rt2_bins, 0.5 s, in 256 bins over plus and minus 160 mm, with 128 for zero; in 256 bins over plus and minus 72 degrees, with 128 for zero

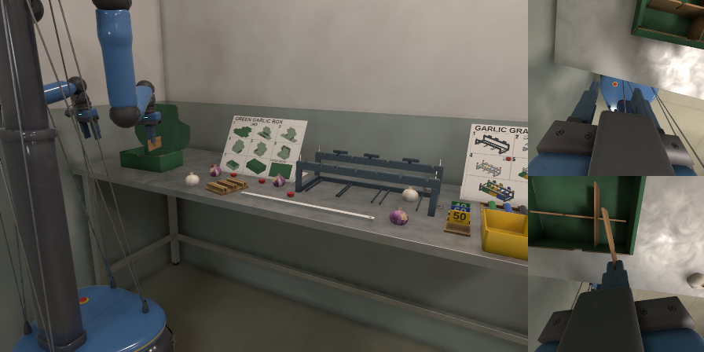R 391 -45 152, 10 1 -99, 27 -96 2, 2. L 274 189 167, 21 0 -98, 0 -100 0, 55. Base. Camera -815 -1167 435, 87 41 -27, 43 -90 1

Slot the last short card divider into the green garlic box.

0 159 213 116 128 128 103 255 128 128 128 128 128 128 105 128 128 128
